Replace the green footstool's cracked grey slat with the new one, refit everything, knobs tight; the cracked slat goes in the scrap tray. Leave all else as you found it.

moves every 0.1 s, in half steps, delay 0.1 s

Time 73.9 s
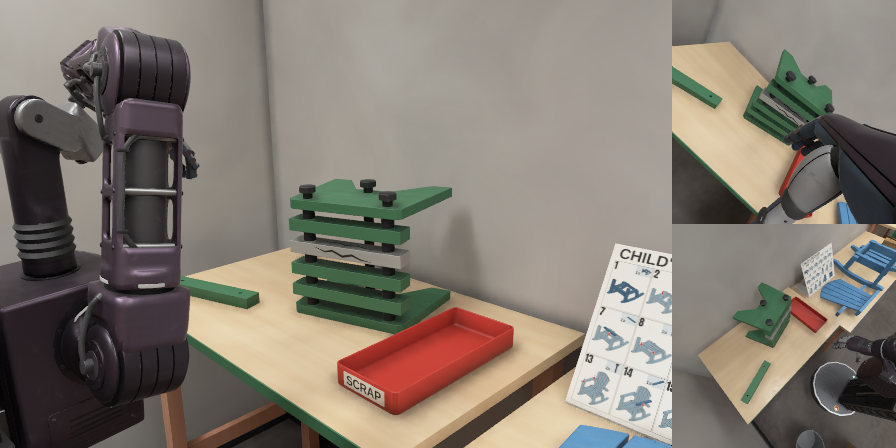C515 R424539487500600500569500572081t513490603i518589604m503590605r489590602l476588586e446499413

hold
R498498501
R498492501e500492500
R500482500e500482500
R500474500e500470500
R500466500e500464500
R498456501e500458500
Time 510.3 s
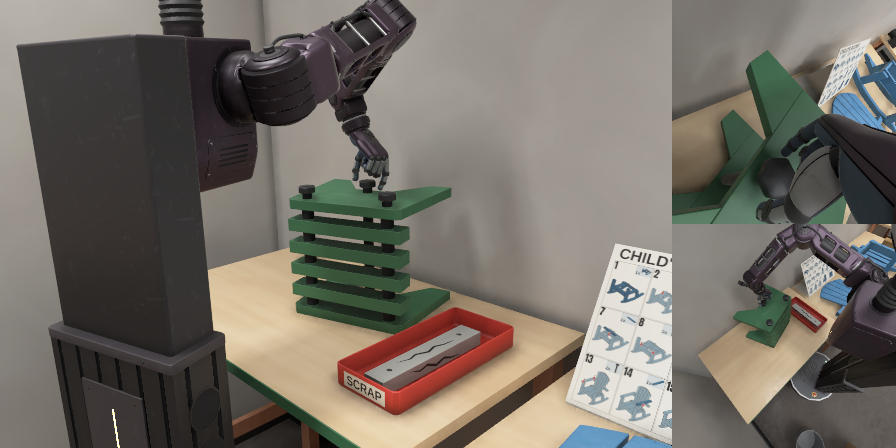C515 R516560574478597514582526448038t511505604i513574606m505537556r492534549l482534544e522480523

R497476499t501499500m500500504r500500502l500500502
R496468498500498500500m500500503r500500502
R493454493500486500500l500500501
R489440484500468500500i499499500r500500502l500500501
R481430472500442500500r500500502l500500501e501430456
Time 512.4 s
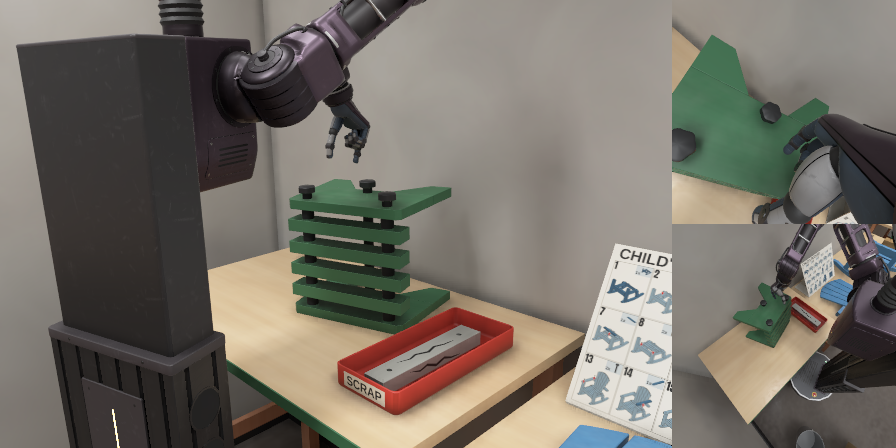C515 R501543551481597482570526566040t512503604i512574605m505536562r492533556l482533550e533462499

R457518532500400500500t500507500i501493500m500500499
R457516530500398500500t499500500i500503500m500500501r500500501
R456516528501400502500i500503500
R456518528501400502500t500498500
R456518528500400500500
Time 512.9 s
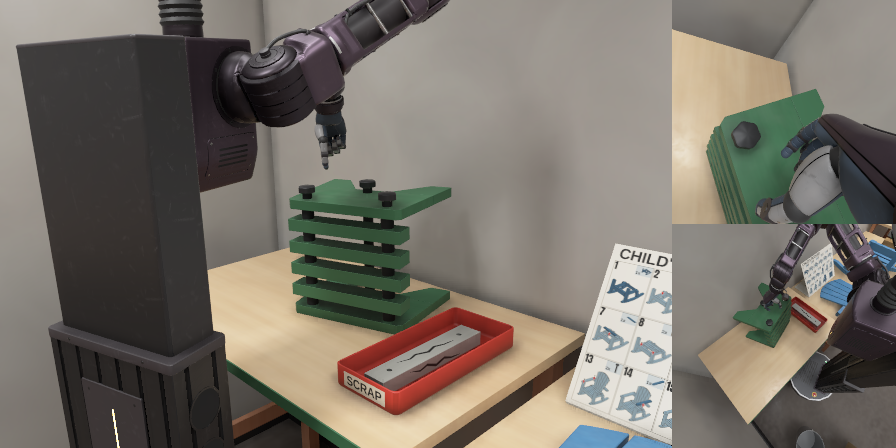C515 R491547558503596474494526596033t512508605i513570605m505536562r492534556l482533550e535469504

R456518528500398500500
R458520527500402500500e494556541
R466526521501418502500e492550535
R476530514503440501500
R485522506502466499500
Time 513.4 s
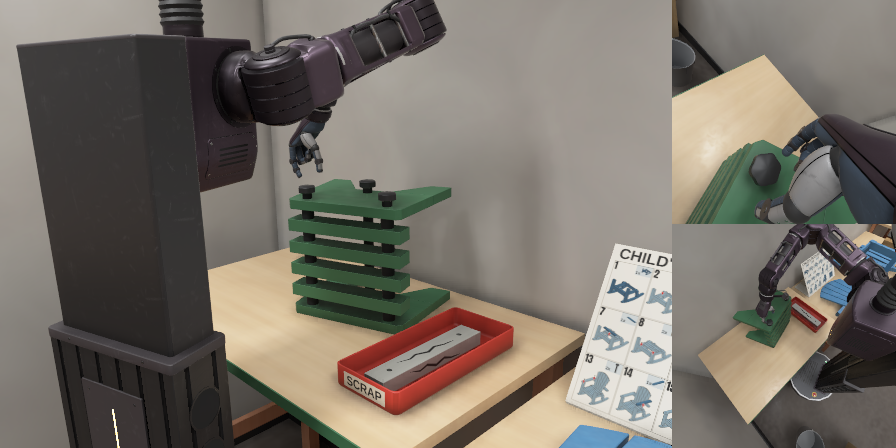C515 R482552565520596484425526560034t512507605i513572605m505536562r492534556l482533550e534482514

hold
R497500499500498500500
hold
R497500499
R497506499500498500500t500503500i500497500
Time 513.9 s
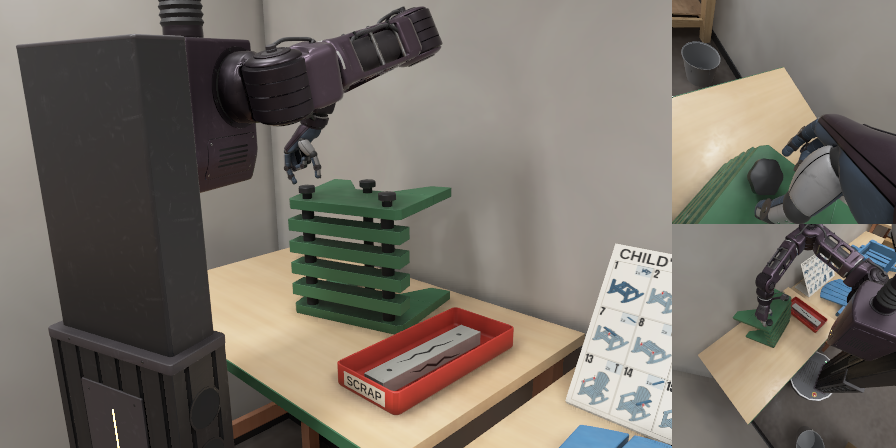C515 R481555566523597487416526548034t512507605i513572605m505536562r492534556l482533550e533486516

R497518499t500508500i500492500m500500499r500500499
R497526499500496500500t500502500i500497500m499500500
R499526498t500507500i500493500m500500499r500500499
R498520497t501500500i500500501m500500501r500500501
R498508497502498499500t501500500i500501500r500500501
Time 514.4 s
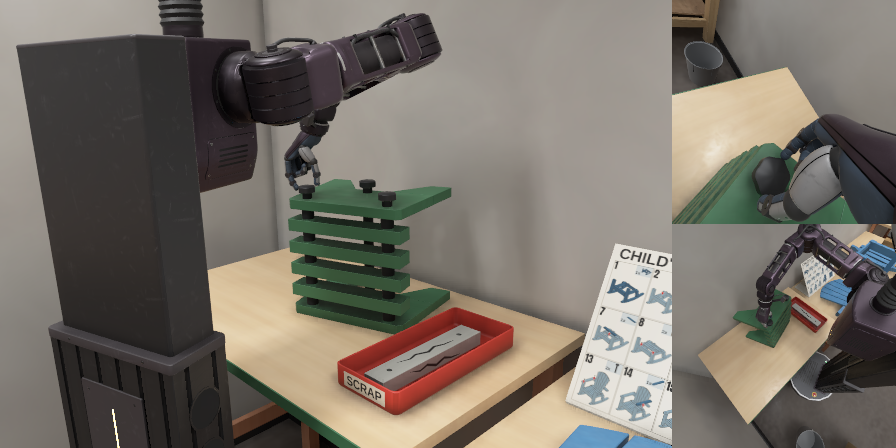C515 R481560566523597488415526546027t512512605i513566605m505536562r492534555l482533550e533489517

R496502498t500498500
hold
hold
R498500501500502500500t500505500i500495500
R498498501500504500500
R497498499500508500500t500505500i500495500
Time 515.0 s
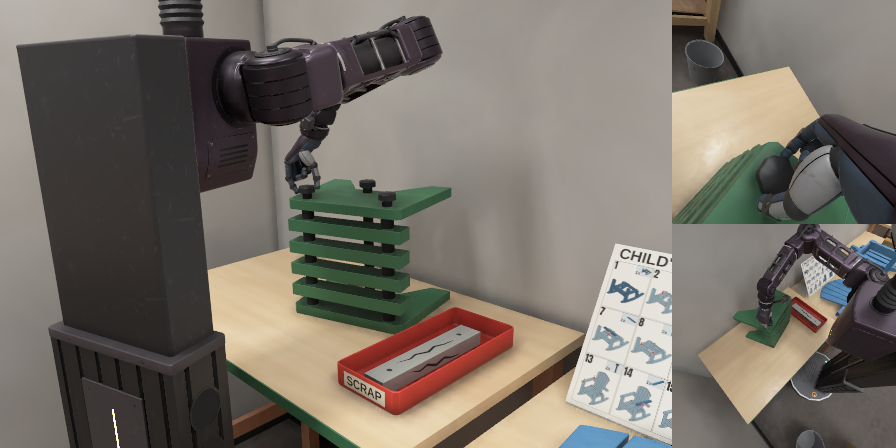C515 R481561566523597488415526546026t513513605i513566605m505536563r492534556l482533550e533490517

R497498499500512500500t500501500i500495500
R497500499500532500500t500499500
R498500501499552498500t500504499m500500499r500500499e490466500
R498498501499564498500t501510498i501493498m500500498r500500498l500500499
R499498503500566500500t502516497i502488497m500500497r500500497l501500498
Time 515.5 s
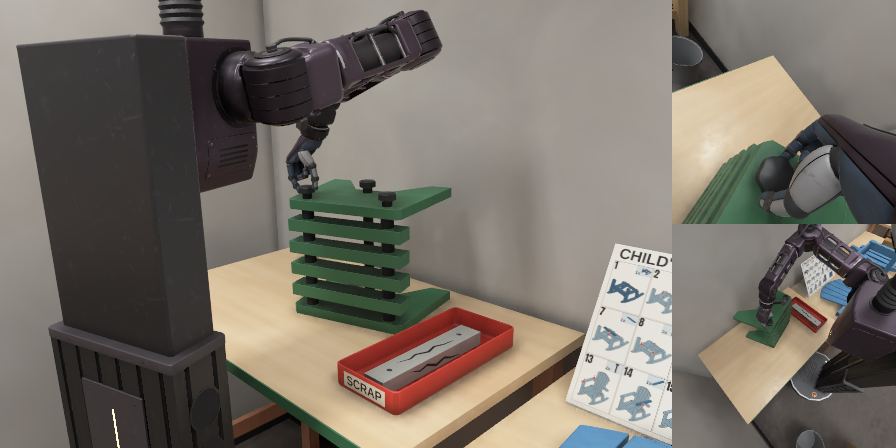C515 R481561566520597483427526564021t512515605i513561605m505536563r492534556l482533550e533486517

R501498502500564500500i501488497m500500497
R501498502500556500500t506515497m500500497r500500498l501500498
R498498501502542499500t508514497m500500497r500500498l500500498
R498498501502530499500r500500498
R497500499500492500500t509514497m500500497r500500498l500500498
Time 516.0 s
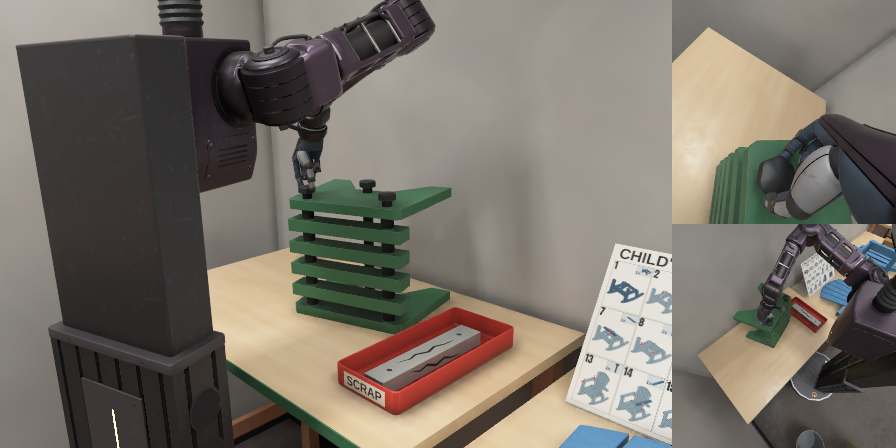C515 R481561566509597476466526590020t508516604i514561605m505536558r492534552l482533547e530480517

R497500499
Rt509514497m500500497r500500498l500501498
hold
hold
R497500499499486498500t505509499i500492499
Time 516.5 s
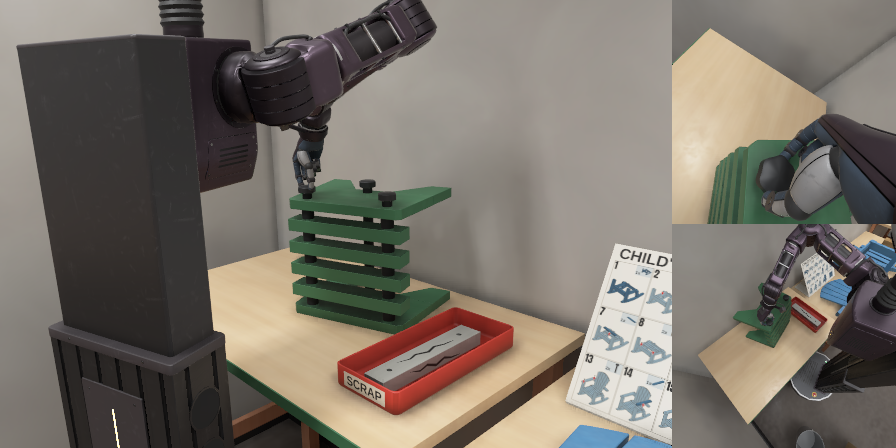C515 R481561566510597477462525589020t511516604i514561605m505536554r492534549l482534544e530481517

R497498499499474498500t501502500i500498500
R497498499500478500500t499498500i500501500m500500501r500500501l500500501
Rt499496500i500503500
Rt499493500i500507500
R496498498t501488500i500514500m500500504r500500502l500500501
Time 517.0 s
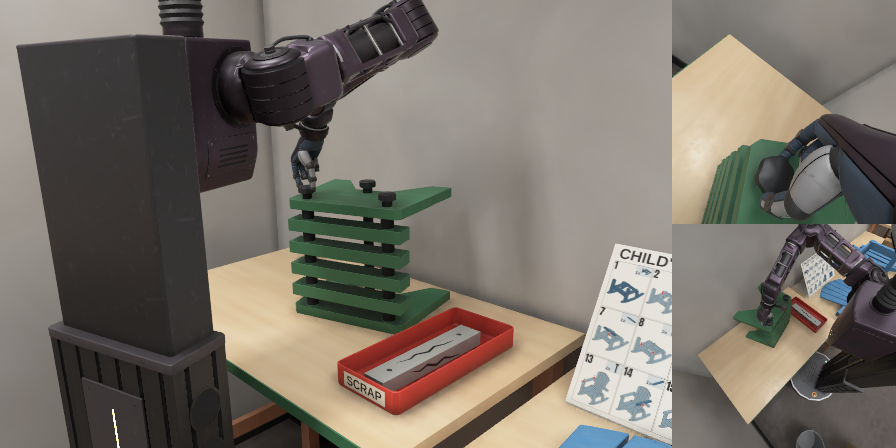C515 R481561566513597478450526583023t511514604i514563605m505536554r492534550l482534545e531482517

R496492498i499511500m500500505l500500502
R497486499t501494500m500500505l500499504
R497478499m500500504r500500502
R496468498r500501503
R490450490499502498500e497464485
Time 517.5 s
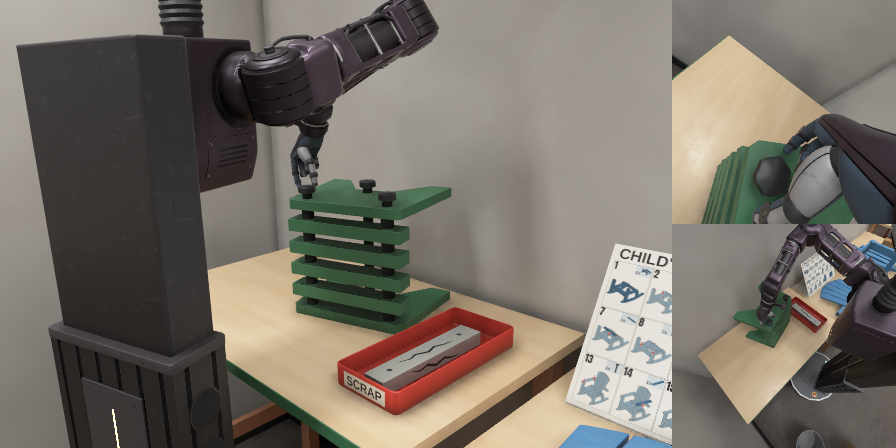C515 R481559566513597478451526583041t512503604i513575605m505536560r492534552l482533548e531481516

R483436475499506498500r500500502l501500501e495450479
R468430454500510500500m500500501e492440471
R456438433500512500500e490440468
R451460422500512500500e486448476
R452484424497512499500e482460488
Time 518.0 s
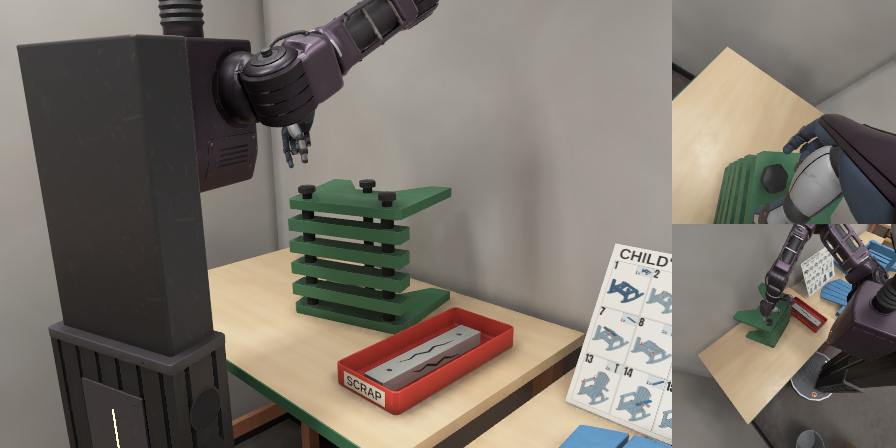C515 R476544558512597477456526586041t512502605i513575605m505536562r492534555l482533550e530469510

R457498435497510499500e481470496
R465502449498508501500
R479500470500504500500
hold
R497500499
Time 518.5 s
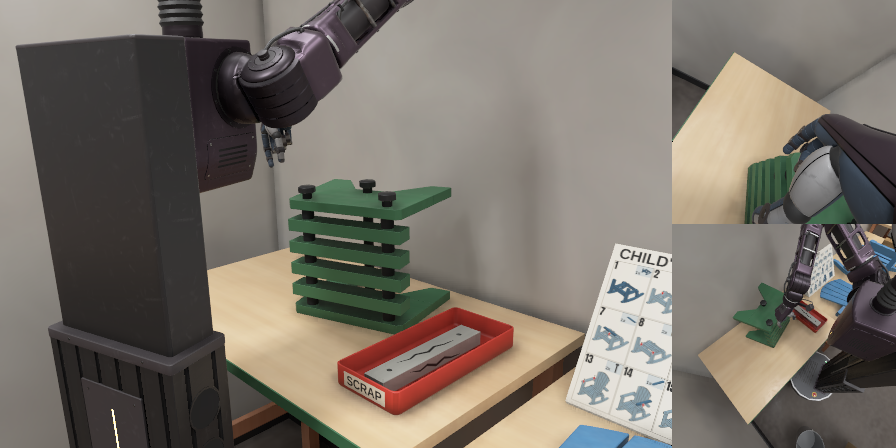C515 R467542543510597476463526589041t512502605i513575605m505536562r492534555l482533550e526462508

hold
hold
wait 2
R496500501
hold
hold
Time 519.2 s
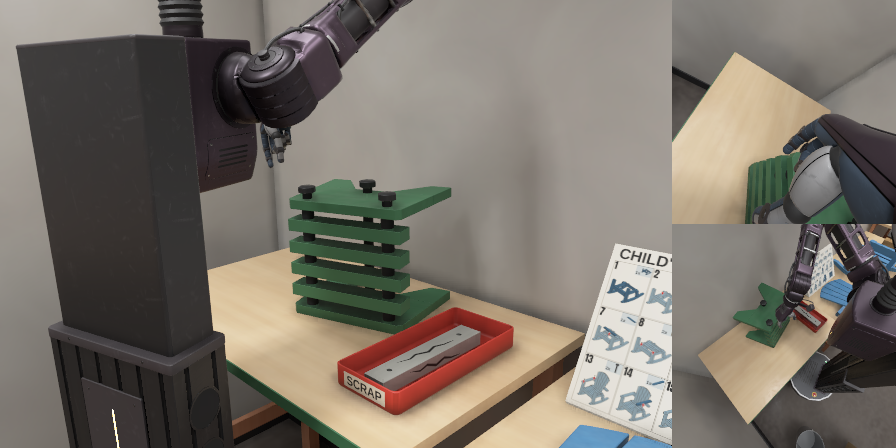C515 R467542543510596476463526589041t512502605i513575605m505536562r492534555l482533550e526462509

hold
hold
hold
hold
hold
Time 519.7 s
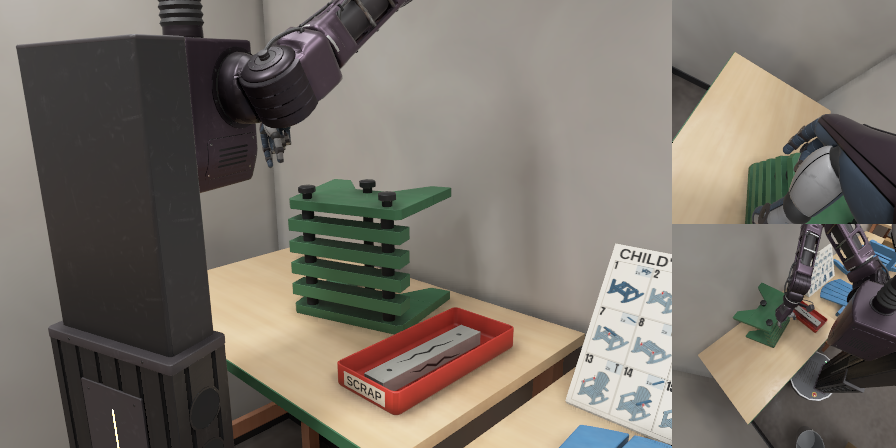C515 R467542543510596476463526589041t512502605i513575605m505536562r492534555l482533550e526462509

hold
hold
hold
hold
hold
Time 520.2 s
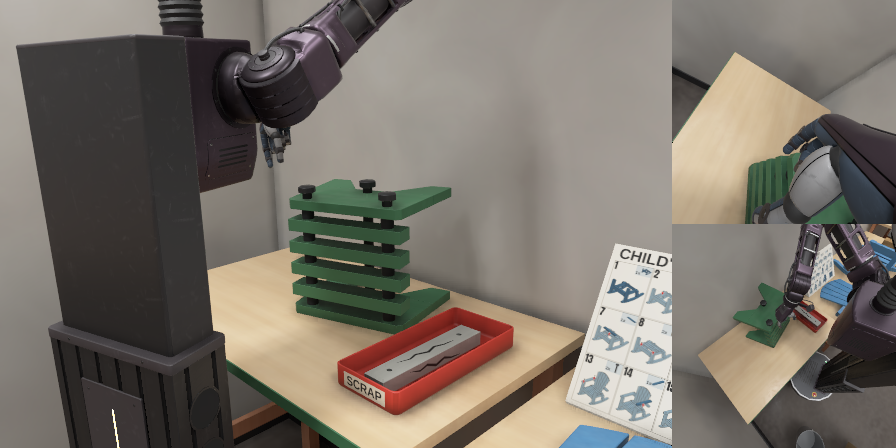C515 R467542543511596476463526589041t512502605i513575605m505536562r492534555l482533550e526462509

done
